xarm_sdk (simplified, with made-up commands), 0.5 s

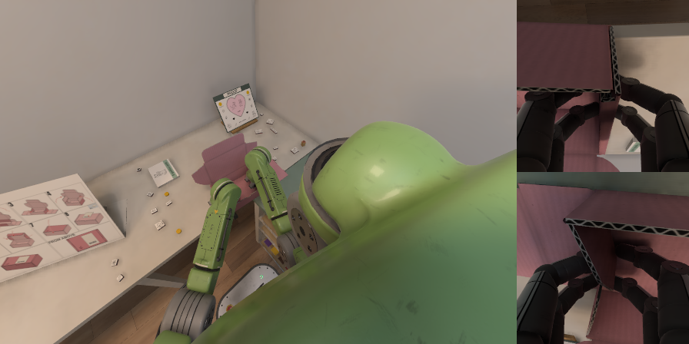R 439 -346 25, 24 -16 -96, 2 99 -16, 4, tips 19 1 141, 18 21 145, -18 9 143, -18 -12 145. L 448 -147 31, 41 -2 -91, 7 100 2, 4, tips 18 11 144, 18 -8 141, -18 -8 143, -18 11 145. Base. Head -41 54. Camera 87 -49 736, 44 -38 -81, -66 -75 0
right.set_servo_cartesian([438.8, -346.1, 24.6, -170.5, 13.7, -179.1])
right.set_gripper_position(29)
right.move_thumb(18.5, 0.6, 140.8)
right.move_index(18.4, 20.9, 145.1)
right.move_middle(-18.4, 9.1, 142.7)
right.move_ring(-18.4, -11.7, 144.6)
left.set_servo_cartesian([448.0, -147.3, 31.5, 179.0, 24.0, 175.4])
left.set_gripper_position(24)
left.move_thumb(18.5, 11.3, 143.9)
left.move_index(18.4, -8.2, 141.3)
left.move_middle(-18.4, -8.3, 143.1)
left.move_ring(-18.4, 11.0, 144.7)
base.move(0.0, 0.0, 0.0)
head.move(-41.3, 54.5)

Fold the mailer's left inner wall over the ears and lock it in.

right.set_servo_cartesian([436.5, -346.1, 71.8, -170.5, 13.8, -179.2])
right.set_gripper_position(477)
right.move_thumb(18.5, -34.2, 146.3)
right.move_index(18.4, 50.5, 146.2)
right.move_middle(-18.4, 35.6, 146.7)
right.move_ring(-18.4, -34.5, 146.1)
left.set_servo_cartesian([447.4, -146.9, 31.7, 179.0, 24.0, 175.5])
left.set_gripper_position(0)
left.move_thumb(18.5, 2.3, 139.9)
left.move_index(18.4, -1.2, 138.3)
left.move_middle(-18.4, 7.7, 135.1)
left.move_ring(-18.4, -8.0, 134.7)
base.move(-0.1, 0.0, 0.0)
